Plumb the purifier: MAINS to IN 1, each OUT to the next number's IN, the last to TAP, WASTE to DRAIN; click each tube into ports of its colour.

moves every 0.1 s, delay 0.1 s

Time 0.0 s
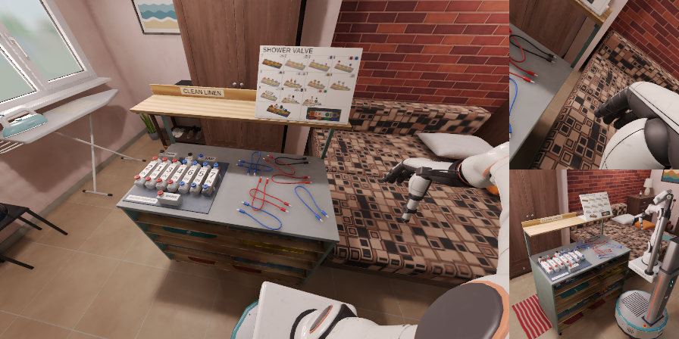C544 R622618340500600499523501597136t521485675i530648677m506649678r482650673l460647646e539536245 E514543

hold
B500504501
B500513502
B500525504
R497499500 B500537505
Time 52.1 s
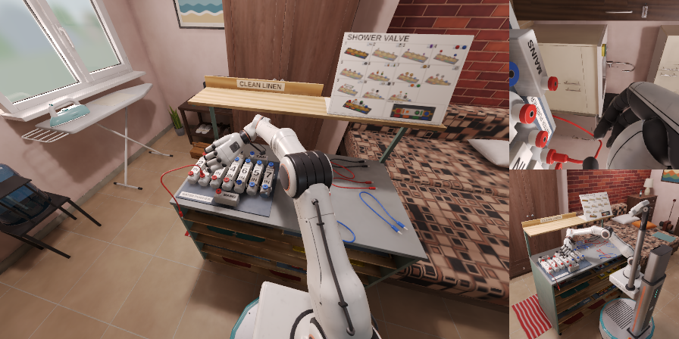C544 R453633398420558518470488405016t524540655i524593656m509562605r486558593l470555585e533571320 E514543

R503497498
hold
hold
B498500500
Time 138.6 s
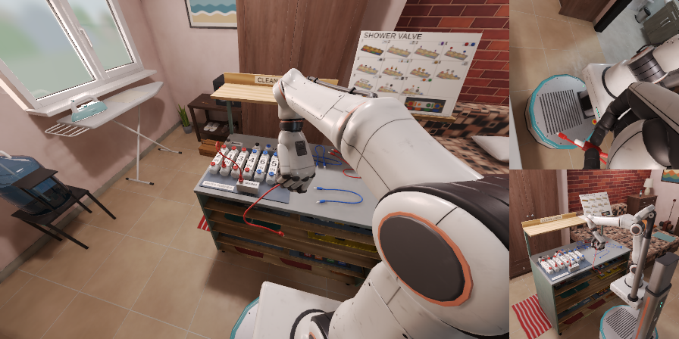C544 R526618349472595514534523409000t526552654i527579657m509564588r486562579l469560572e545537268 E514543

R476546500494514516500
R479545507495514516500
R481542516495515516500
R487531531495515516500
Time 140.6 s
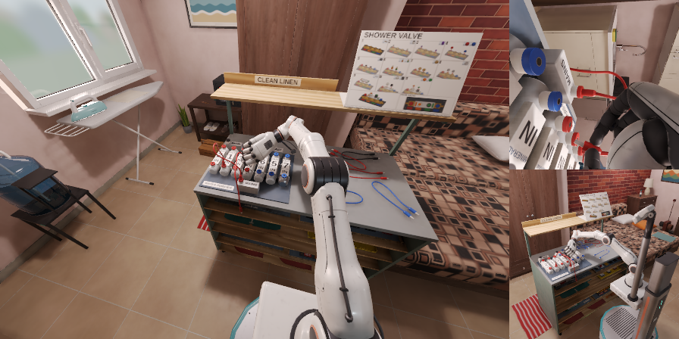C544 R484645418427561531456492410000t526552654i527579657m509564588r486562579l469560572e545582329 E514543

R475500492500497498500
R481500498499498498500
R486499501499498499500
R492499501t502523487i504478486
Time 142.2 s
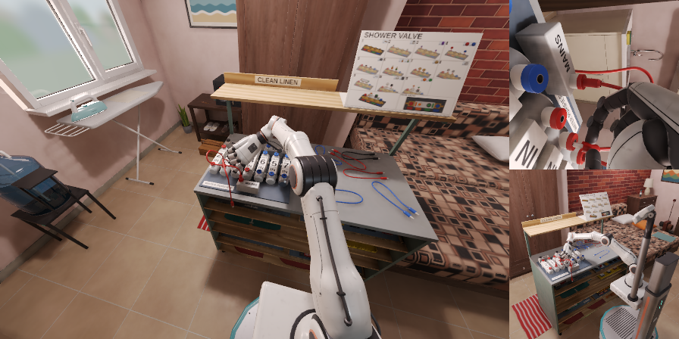C544 R473649416430564531460502408000t523552654i535578657m509564588r486562579l468560572e539580327 E514543

R502501498t505514492i500487492m500500501
R502500498t504514493i503488493
R503499499t503512494i502490494
R503500499t503513493i501488493
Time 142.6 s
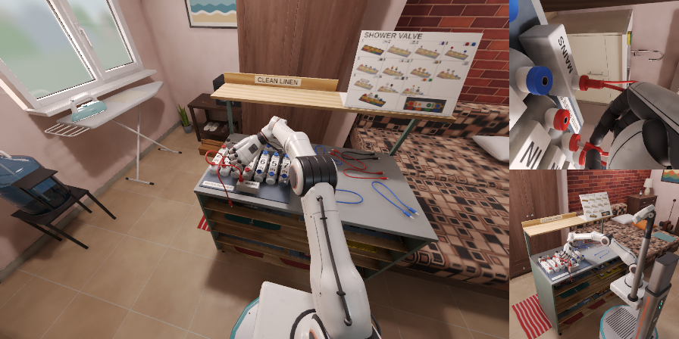C544 R473649416430564531460502408000t525551654i527579657m509565589r486562579l468560572e539580328 E514543

R503500499t503516492i501486492
Rt504518490i503483490r499500500
Rt505521489i504481489
Rt505523487i504479486
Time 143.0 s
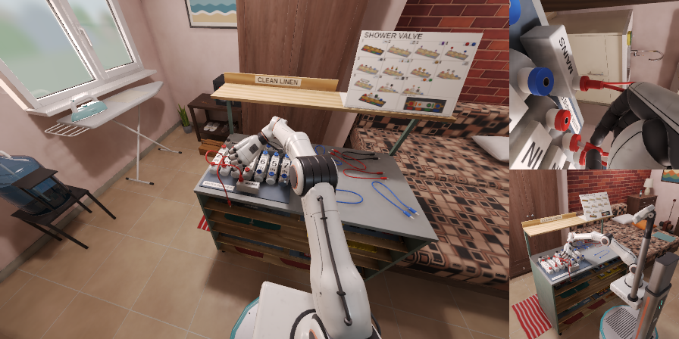C544 R474649416430564531460501408000t524552654i528579657m509565589r485562579l468560572e539580328 E514543

Rt505525486i503476484
Rt506524486i504477485
R503500498t506523487i504478486
R504501497t506522488i504479487
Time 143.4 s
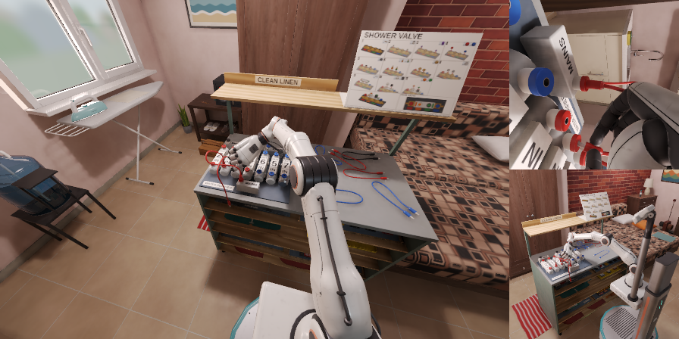C544 R474650416430564531460501408000t523552654i526579657m509565589r485562579l468560572e540580327 E514543

R505502497i504480487
R506502497t506521488
R506502497t504522489i504478487
R505503498
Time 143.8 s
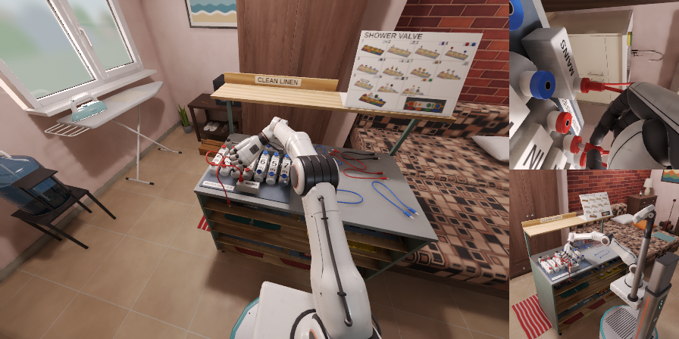C544 R475650416430564531460502408000t524552654i527579657m509565589r485562579l468560572e540580327 E514543

R504503498
R504503498
R504501498
hold
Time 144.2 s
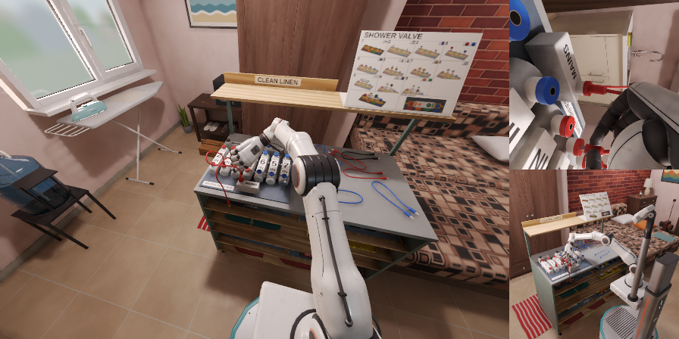C544 R476651415430564531460501408000t523552655i526579658m509565589r485562579l468560572e541579327 E514543

hold
R503502499
R503503500t506530482i507470478
R503505500t506532481i507468477
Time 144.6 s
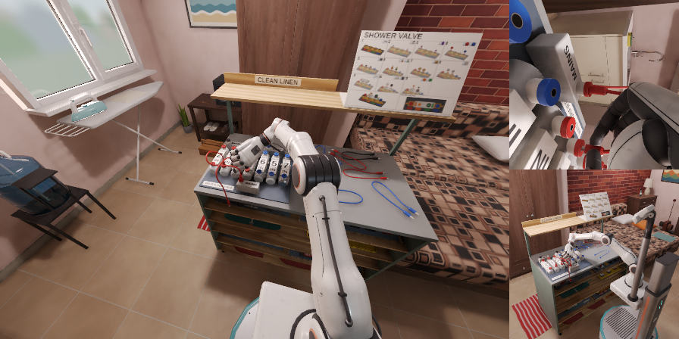C544 R476651415430564531460501408000t523552655i526579658m509565589r485562579l468560572e541579327 E514543

R502506499t506532480
R502507499i508468476
R502507499
R501508499
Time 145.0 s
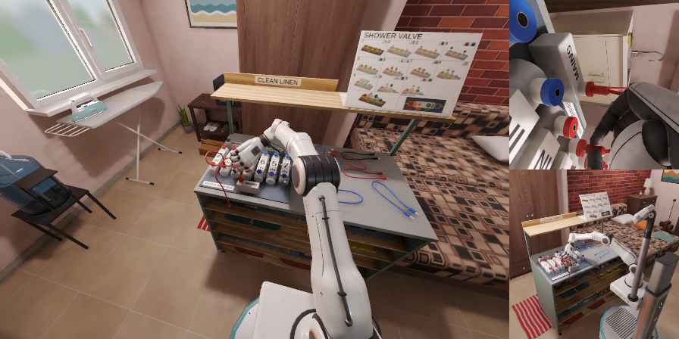C544 R476652415430564531460501408000t521553655i526580659m509565589r485562579l468560572e541580328 E514543

R501509499
R501512498
R501514499
R501515499
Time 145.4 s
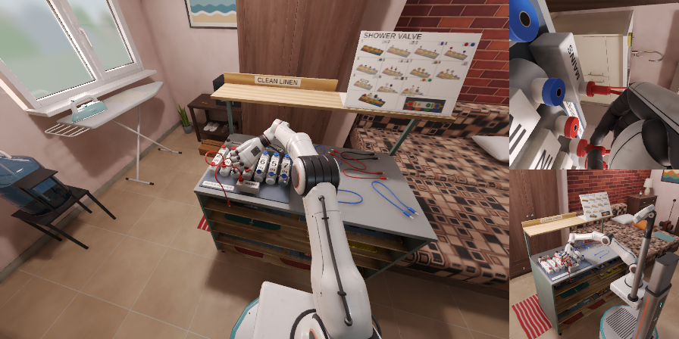C544 R476652416430564531460501408000t520553654i526580659m509565589r485562579l468560572e540581328 E514543

R501513498
R501513498
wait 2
R501509498
R501504498
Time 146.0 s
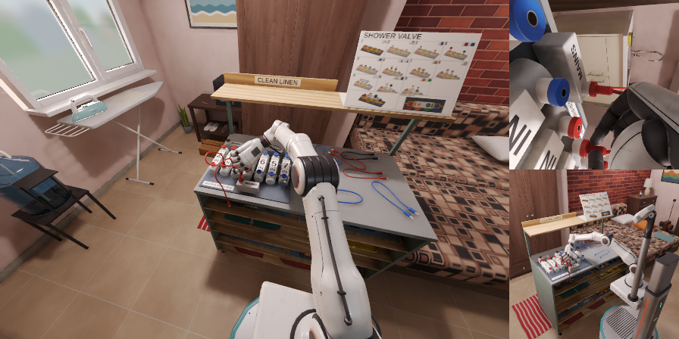C544 R476653416429564531460501408000t520553654i526580658m509565589r485562579l468560572e540581328 E514543

R501500498
R501497498
hold
hold
R501497498t508528483i507471479m500499502r500499501l501499501
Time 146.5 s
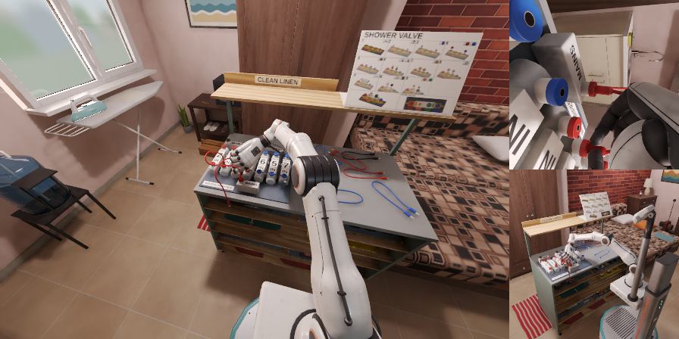C544 R476653415430564531460501408000t520553655i526580659m509565589r485562579l468560572e541580327 E514543

Rt506513492i503487489m500500503r501497504l501499502
Rt504494500i500506496m500496510r500499508l501498506
R501497498t504488500i499513498m500498514r500498508l501497507
Rt502486501i498515500r500499507
Rt500491500i498513501m500501506r500499505l500499503
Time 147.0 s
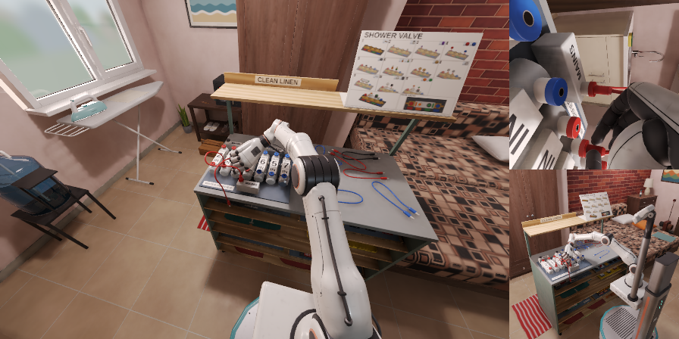C544 R476653415430564531460501408008t525545654i525588656m509561601r486559587l469557579e541580327 E514543

Rt500497500i499508500m500500503r500499506l501500502
Rt500501500i499505500r500500507l501500502
R503495497r500499507l501500502
R506492495i499501501r500500505l500500503
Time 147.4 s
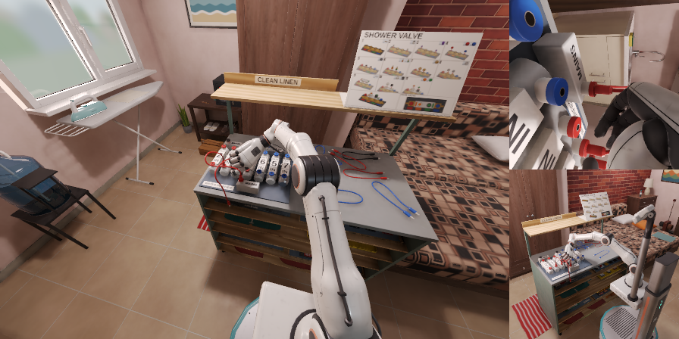C544 R476653415430564531461502408018t524540655i524597656m509561606r486557595l470556582e541579327 E514543

R511488493i500500501
R516484491i500499501r500500501
R520481490i500499500r500500498
R520480489r500500497
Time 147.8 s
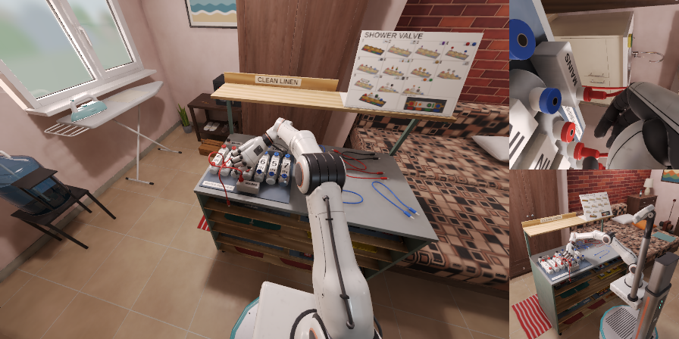C544 R481648413430564532460502408016t524540655i524595657m509561606r486557599l469556584e543574324 E514543

R520481489i500499500r500500497
R520482490r500500497
R519482490
R518482491
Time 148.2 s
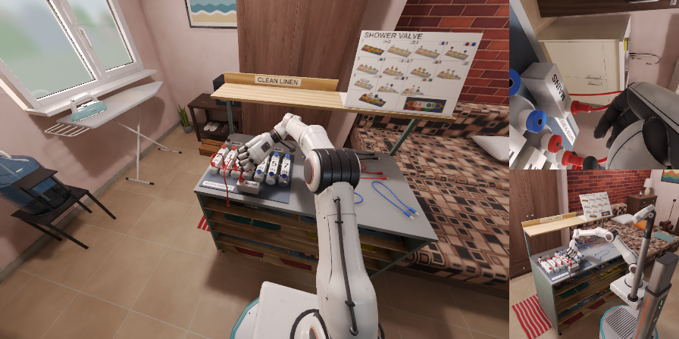C544 R488641410430564532460502409016t524541655i524594657m509561606r486557595l469556584e546569321 E514543

R514486493i500499500
hold
hold
hold
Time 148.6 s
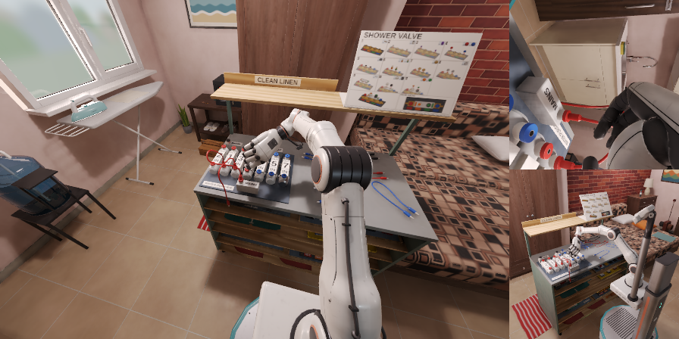C544 R494636407430564532460502408015t524540655i524593657m509561606r486557594l469556584e548567318 E514543

hold
R499491492
R498483484
R496473477
